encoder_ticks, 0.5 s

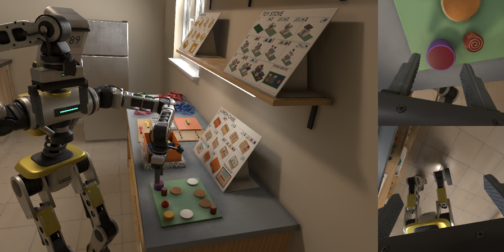R joints 153 27 -129 74 141 -104 34, 422 -198 453, 0 0 -100, 0 -100 0, 110. L joints 76 48 -85 107 -100 88 87, 423 194 71, 0 0 -100, 47 -88 0, 55. Torso joints 388. Base. Camera 1041 -544 697, -51 78 -37, 82 57 7
3785,2354,581,2895,3654,869,2439,110,2917,2596,1082,3269,910,3047,3039,55,388,0,0,2048

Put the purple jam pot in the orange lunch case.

3785,2355,582,2896,3654,869,2439,110,2881,2587,1059,3248,872,3005,2948,55,389,0,0,2048
